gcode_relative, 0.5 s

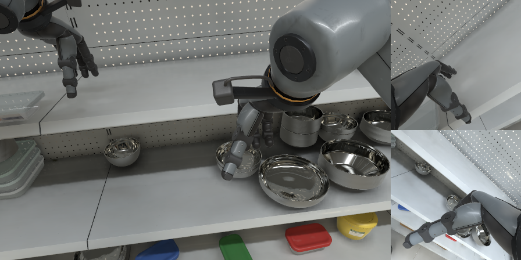R 311 -309 325, 0 0 -100, 100 0 0, 73, tips 77 -28 98, 25 62 125, 6 62 124, -13 52 115. L 489 5 413, 0 0 -100, -100 0 0, 96, tips 17 13 122, 29 -106 123, 6 -107 125, -18 -107 121. Camera 1 -197 571, 84 -5 -54, -10 -99 -7

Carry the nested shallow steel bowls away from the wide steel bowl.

T1 G91 G1 X0.0 Y0.0 Z0.0 A0.0 B0.0 C0.0 S58.4
T1 M100 (thumb) 18.9 6.5 -16.2
T1 M100 (middle) 0.0 -7.2 -2.0
T1 M100 (ring) 1.5 -16.2 -13.8
T2 G91 G1 X0.0 Y0.0 Z0.0 A0.0 B0.0 C0.0 S74.0
T2 M100 (index) 0.0 1.0 0.0
T2 M100 (middle) 0.0 60.2 -36.0
T2 M100 (ring) 5.3 65.8 -31.3
